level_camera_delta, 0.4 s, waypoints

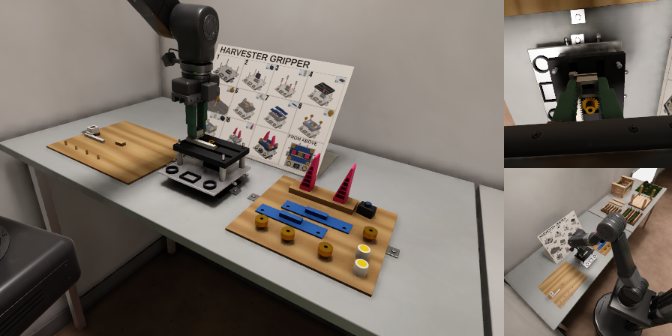R -109 285 705, -1 100 0, 51 1 86, 23. Base. Camera 399, 3 47 88, 100 -7 0

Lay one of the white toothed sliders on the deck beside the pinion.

R499500501500500500477 B500500500
